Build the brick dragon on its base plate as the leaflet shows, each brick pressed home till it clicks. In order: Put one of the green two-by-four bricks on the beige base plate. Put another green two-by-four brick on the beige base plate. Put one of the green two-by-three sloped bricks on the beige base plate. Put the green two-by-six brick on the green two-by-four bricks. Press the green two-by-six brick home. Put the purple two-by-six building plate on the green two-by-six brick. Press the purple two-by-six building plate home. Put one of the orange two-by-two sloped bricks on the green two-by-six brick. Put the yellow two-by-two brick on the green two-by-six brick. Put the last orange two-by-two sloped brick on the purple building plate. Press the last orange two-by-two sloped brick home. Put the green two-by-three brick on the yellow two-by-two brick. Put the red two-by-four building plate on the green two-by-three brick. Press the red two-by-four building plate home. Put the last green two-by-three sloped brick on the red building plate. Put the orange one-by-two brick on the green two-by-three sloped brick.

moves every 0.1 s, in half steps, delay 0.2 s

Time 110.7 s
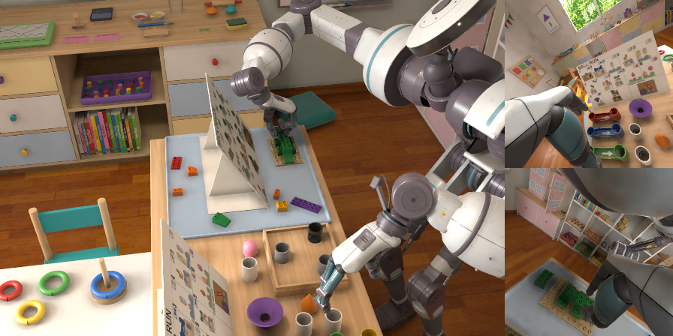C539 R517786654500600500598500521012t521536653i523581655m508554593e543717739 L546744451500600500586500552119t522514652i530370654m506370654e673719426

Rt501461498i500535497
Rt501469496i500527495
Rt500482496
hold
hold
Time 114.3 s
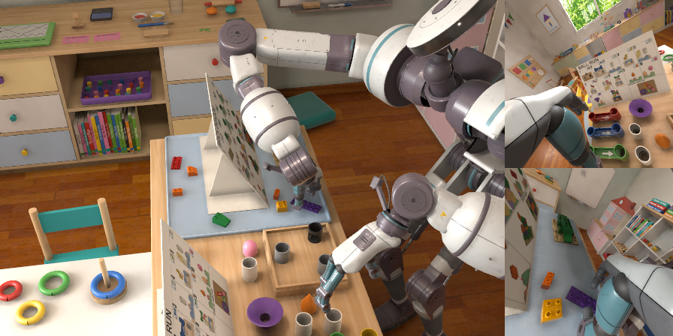C539 R535804587500600500550500587026t524526633i525590635m508554593e483701649 L546744451500600500586500552119t522514652i530370654m506370654e673719426

R501522502
R500516500
Re500512500
hold
Ri500500501
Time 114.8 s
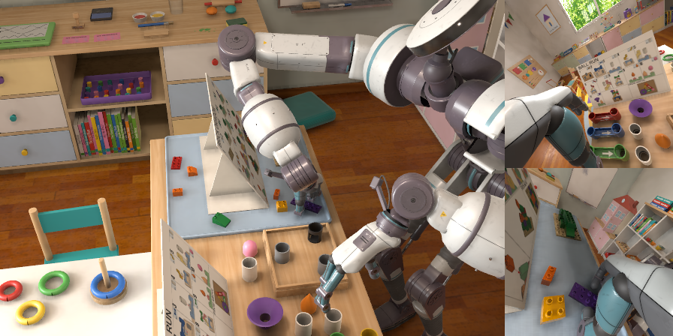C539 R536810588500600500549500587026t524526633i525590634m508554593e483704648 L546744451500600500586500552119t522514652i530370654m506370654e673719426

hold
Rt500502500i500499501
Rt500505500i500496501
hold
Rt500504500i500496501
R497502499i500496501
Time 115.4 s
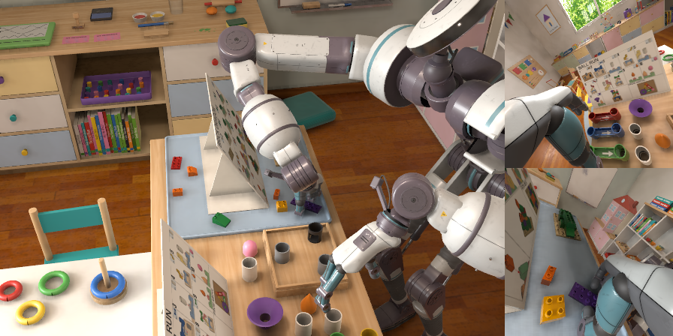C539 R536810588500600500549500587022t524529633i525589634m508554593e483705649 L546744451500600500586500552119t522514652i530370654m506370654e673719426

Ri500496501
Rt500502500i501496501
R500502500t500502500i501496501
Rt500503500i501496501
Rt500503500i500495500
